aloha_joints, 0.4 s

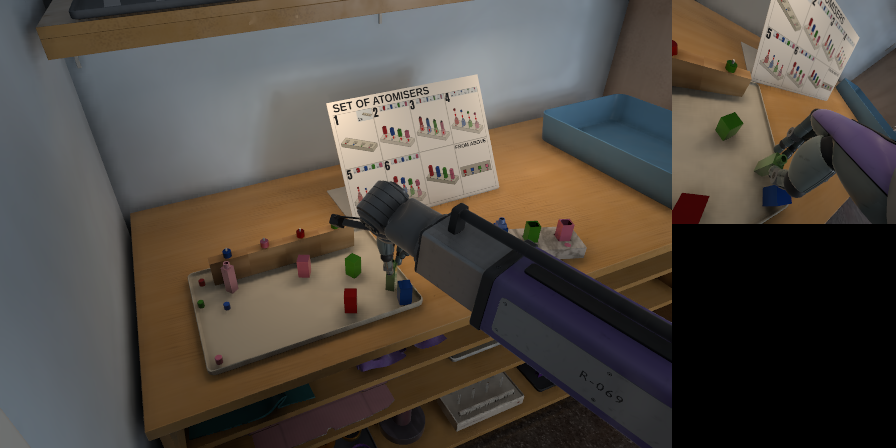R joints 1 95 84 -33 -78 64, 676 -105 869, 0 0 -100, 45 -89 0, 17, tips 15 28 122, 24 59 122, 7 61 123, -9 31 78, -18 32 70. Torso joints 522. Base. Camera 195 430 1466, 63 -52 -57, -66 -75 -5
[0.022, 1.656, 0.084, -0.575, -1.357, 1.119, 0.18, 0.015, 0.028, 0.122, 0.024, 0.059, 0.122, 0.007, 0.061, 0.123, -0.009, 0.031, 0.078, -0.018, 0.032, 0.070, 0.522, 0.000, 0.000, 0.000]

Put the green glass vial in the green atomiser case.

[0.022, 1.656, 0.084, -0.575, -1.357, 1.119, 0.00, 0.017, 0.047, 0.116, 0.022, 0.052, 0.120, 0.006, 0.052, 0.120, -0.009, 0.030, 0.074, -0.016, 0.031, 0.066, 0.522, 0.000, 0.000, 0.000]
